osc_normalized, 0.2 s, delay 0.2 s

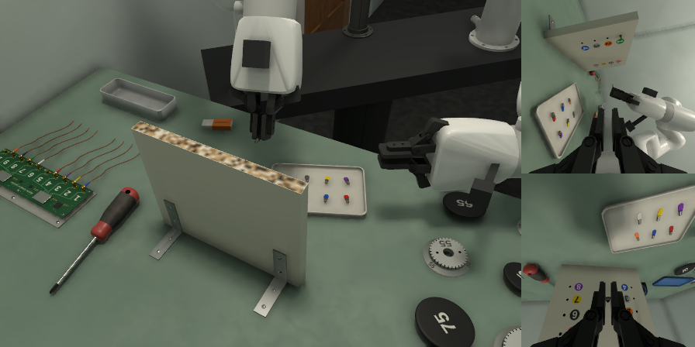R 495 -396 940, 46 -21 -86, 50 86 6, 7. L 593 -218 917, -21 -98 0, -17 3 99, 10. Camera 997 -475 1339, -70 10 -71, 20 98 -6

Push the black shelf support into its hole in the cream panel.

[0.013, -0.188, 0.016, -0.012, 0.041, -0.100, 1.00, 0.000, 0.000, 0.000, 0.000, 0.000, 0.000, 0.78]
